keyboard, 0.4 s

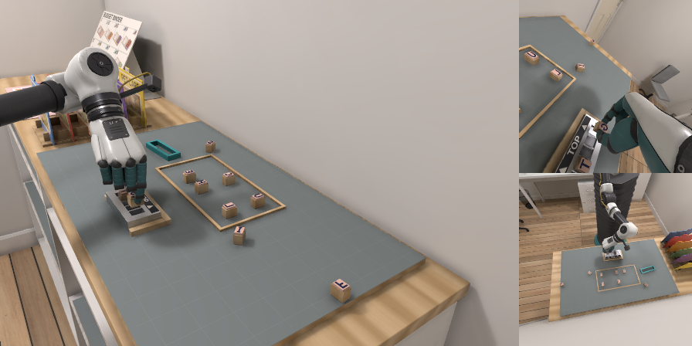R -214 367 640, 0 100 -1, 57 -1 -82, 3, tips 15 34 124, 16 59 125, 7 45 63, -10 42 56, -22 42 51. Base. Camera 440, 1 45 89, 100 -2 0

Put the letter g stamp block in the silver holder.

> f10 w1 x3
